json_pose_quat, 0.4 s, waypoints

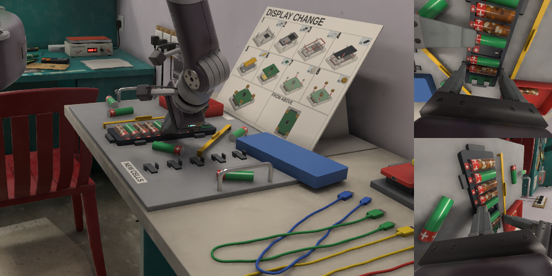R 424 -10 38, -5 73 -69, -4 68 73, 0. L 486 35 50, -1 0 -100, -7 100 0, 74. Base. Camera 115 -939 363, 37 87 -33, 92 -38 4
{"right": {"position": [0.424, -0.010, 0.038], "rotation": [0.015, 0.029, -0.918, -0.396], "gripper": 0.000}, "left": {"position": [0.486, 0.035, 0.050], "rotation": [0.003, 0.034, -0.999, -0.001], "gripper": 0.074}, "base": [0.000, 0.000, 0.000]}

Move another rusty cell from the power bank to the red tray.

{"right": {"position": [0.422, -0.004, 0.030], "rotation": [0.016, 0.028, -0.920, -0.391]}, "left": {"position": [0.488, 0.035, 0.038], "rotation": [0.004, 0.034, -0.999, -0.002], "gripper": 0.052}}
